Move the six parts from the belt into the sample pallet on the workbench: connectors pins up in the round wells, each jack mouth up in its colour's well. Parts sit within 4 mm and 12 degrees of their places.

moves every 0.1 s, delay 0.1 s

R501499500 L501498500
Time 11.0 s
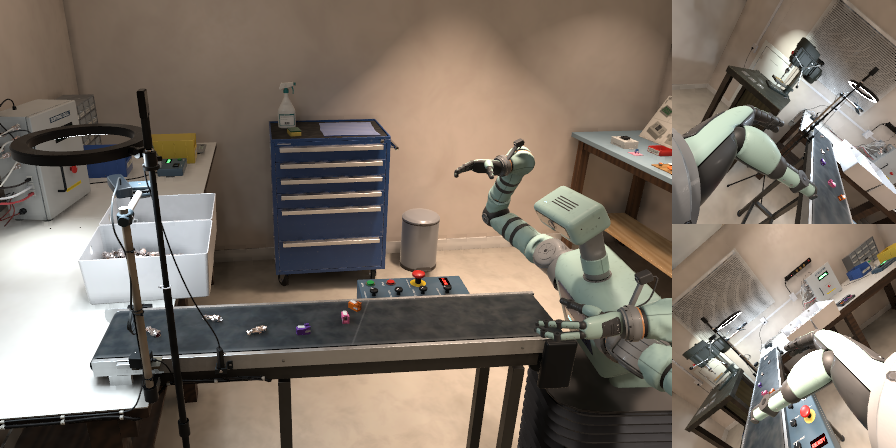C523 R597622636455510411411502545080t513490603i518589604m503589605e638680703 L600639476430513570569490572080t513510603i518411604m503411605e696683442

R502497500 L502497500
R503493500e506495502 L503494500e501494500
R504489500500500501500e511490503 L503489500500500501500e503488500
R504485501e512487502 L504484501e504483499
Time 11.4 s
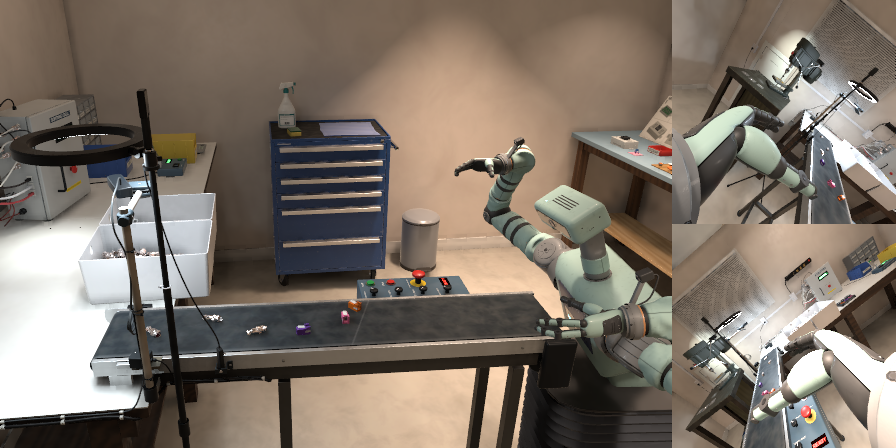C523 R597619635455510411411502545080t513490603i518589604m503589605e640677703 L600636476430513570569490571080t513510603i518411604m503411605e697680442

R504482501e512483502 L504481501e504479499
R503479500e514479502 L502479500e503476499
R501477500e514477502 L501477500e500477498
R500480501e511480501 L501480500e501479498
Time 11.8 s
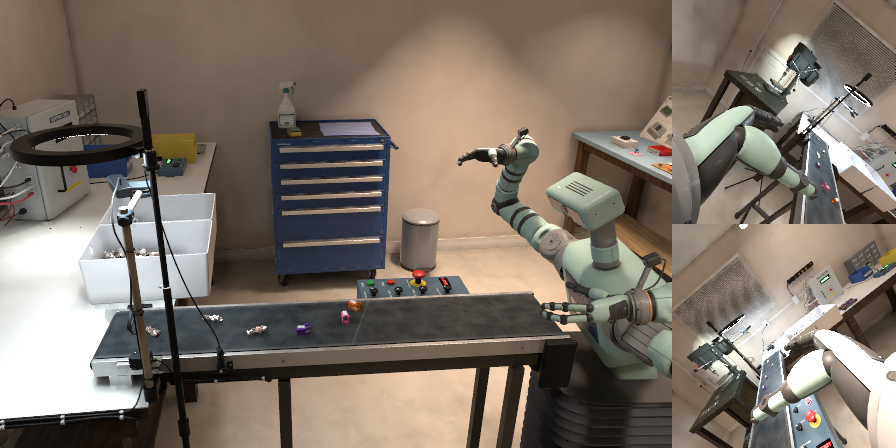C523 R599610636455510411411502545080t513490603i518589604m503589605e646668704 L601627476430513570569491571080t513510603i518411604m503411605e698670441

R501483501e509483501 L501483500e503480498
R502481500e510481501 L502481500e504477498
R502478500e511478501 L502478500e504474499
R502479500500500501500e510479501 L502479500e503476499
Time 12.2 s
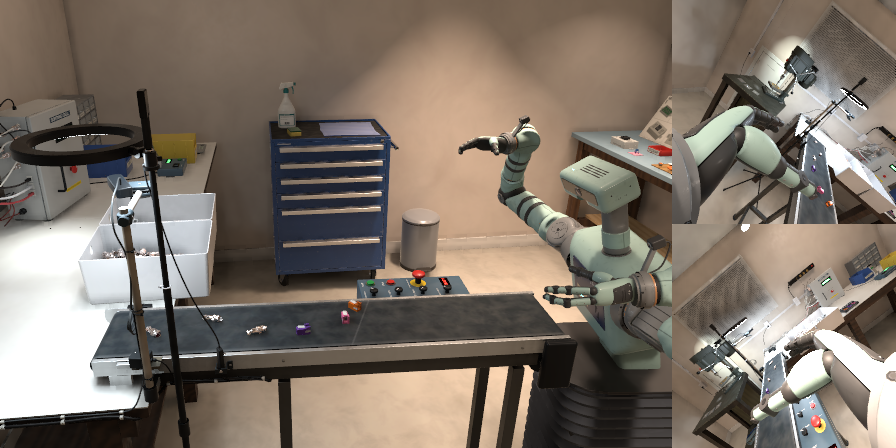C523 R599603636455510411411501545080t513490603i518589604m503589605e650661704 L601620476430512570569491571080t513510603i518411604m503411605e699663441

R500482500e509482501 L500482501e501480498
R500482501e508481500 L500482501e502478498
R501479501e510477500 L501478500e503475499
R502480500e509478500 L502480500e503477499
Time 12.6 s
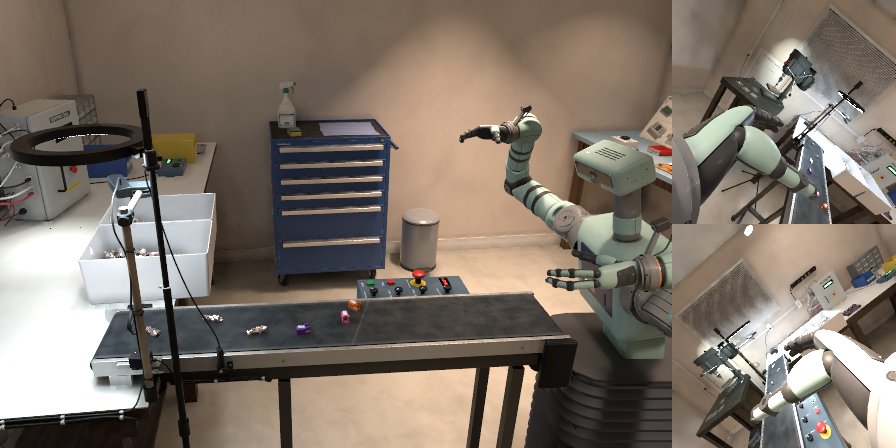C523 R599594636456510411411501545080t513490603i518589604m503589605e655649705 L601610476430512570569490571080t513510603i518411604m503411605e701650440

R502480500e508478500 L501480500e502478499
R500481500e508479500 L500481500e502479499
R500483501e507481500 L500484500e502482499
R501482501e507481500 L501482500e502481499
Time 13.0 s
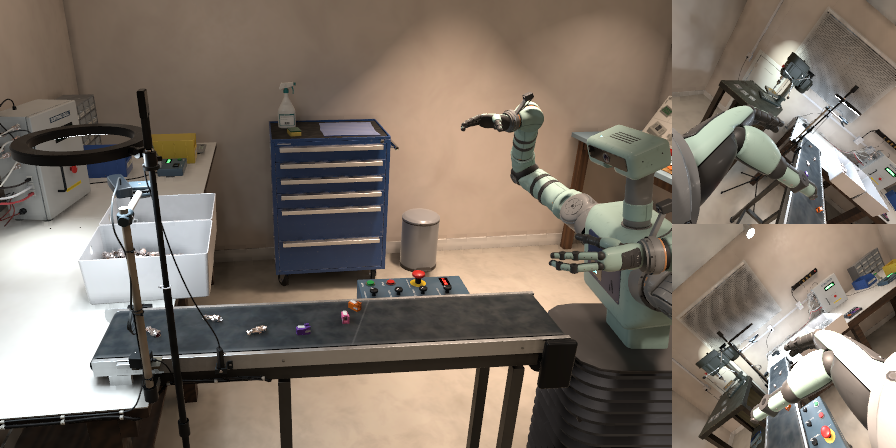C523 R599587635455510411411501545080t513490603i518589604m503589605e658642705 L601603476430513570569490571080t513510603i518411604m503411605e701643440

R501481500e508479500 L501480500e502479499
R501481500e508478500 L501480500e502479499
R501481501e507478500 L501481501e501480499
R501481501e507478500 L501480501e501479499
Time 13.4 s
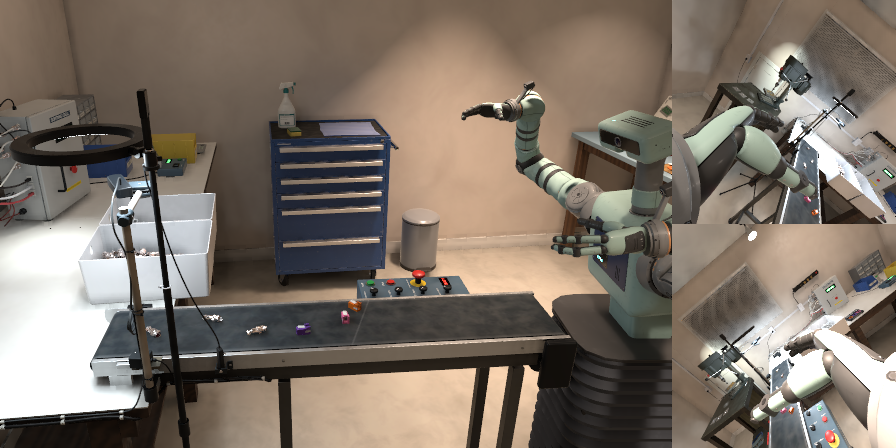C523 R598578636455510411411501545080t513490603i518589604m503589605e662631705 L601594476430513570569490571080t513510603i518411604m503411605e702632439

R500479500e507476500 L501479500e502478499
R500478500500500499500e507474500 L501478500e502476500
R501480500e507477500 L501480500e501478500
R501481501e506479500 L501481500e500481499
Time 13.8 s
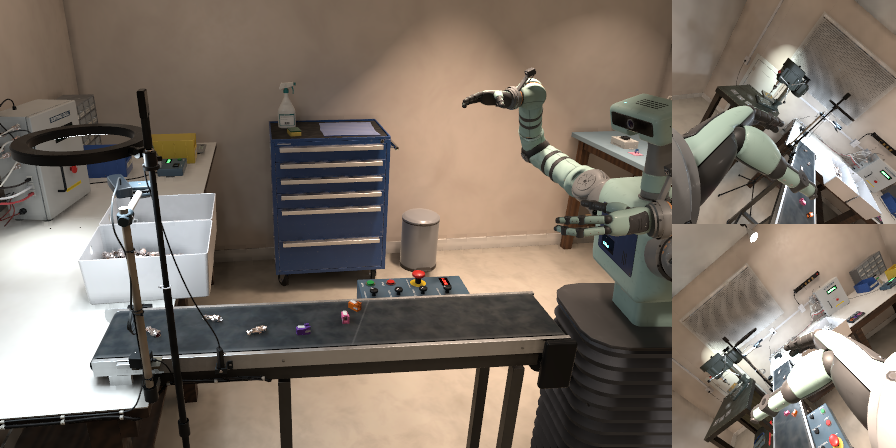C523 R598570636456510411411502545080t513490603i518589604m503589605e664623705 L601587476430513570569490571080t513510603i518411604m503411605e703624439

R501480501e507478500 L500480500e501479499
R501478500e507475500 L500478500e501477500
R500480500e506477500 L501480501e500480500
R500483501e505481500 L501483501e500483499
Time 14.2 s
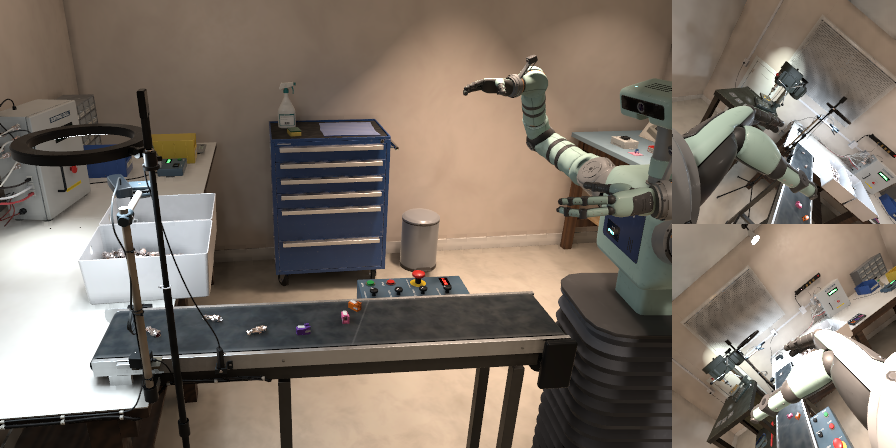C523 R598561636456510411411502545080t513490603i518589604m503589605e668610705 L601577476430513570569490571080t513510603i518411604m503411605e703613439

R500481501e506478501 L500481500e500480499
R500478500e507474500 L500478500e500477500
R501480500e506476500 L500479501e500479500
R501481500e505479500 L501481500e499482499
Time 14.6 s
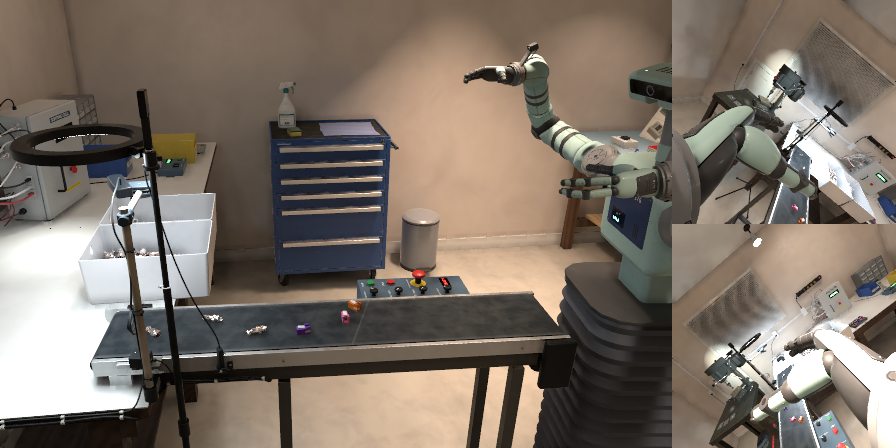C523 R597554636456510411411502545080t513490603i518589604m503589605e670603705 L600570476430513570569490571080t513510603i518411604m503411605e703606439

R500481501e506478501 L501482500e500482499
R500484501e506479501 L500484500e501482499
R500489500e506484501 L500488500500500499500
R500492500e505487500 L500492500
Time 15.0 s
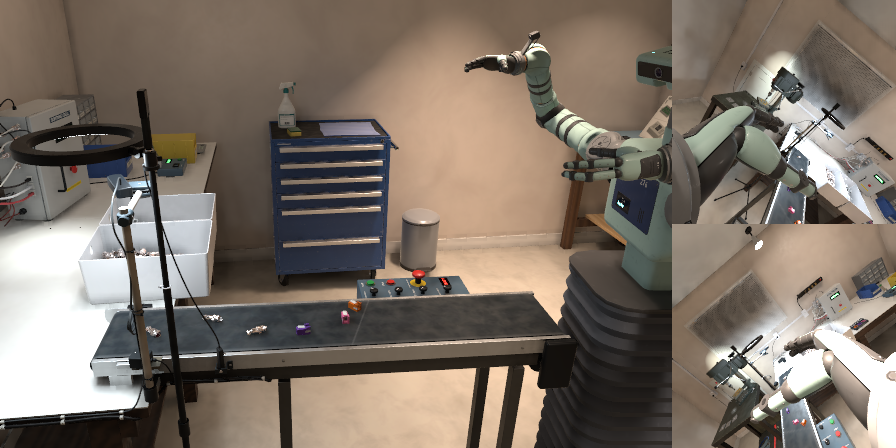C523 R597546636456510411411502545080t513490603i518589604m503589605e672593706 L600563476430513570569490571080t513510603i518411604m503411605e703598439

Le497502499
hold
L500498501
hold
